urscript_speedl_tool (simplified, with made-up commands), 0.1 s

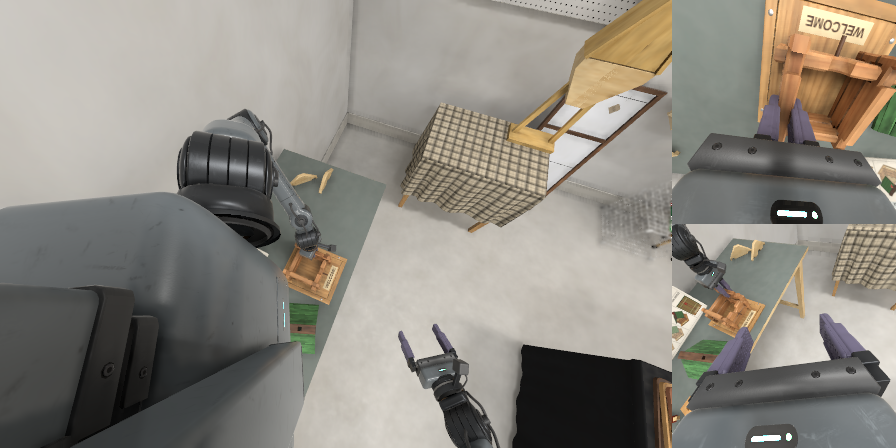R 237 709 -58, -17 58 80, 98 5 17, 94. L -97 936 239, 1 100 1, -39 1 -92, 17. Base. Camera 1043, 0 93 37, 100 0 0

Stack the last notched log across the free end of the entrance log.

right: speedl(in_tool([0.000, 0.000, 0.000, 0.00, 0.00, 0.00]), a=5)
right: rq_move(0)
left: speedl(in_tool([0.003, 0.008, 0.018, 0.00, 0.00, 0.00]), a=5)
left: rq_move(255)
set_base([0.000, 0.000, 0.00])
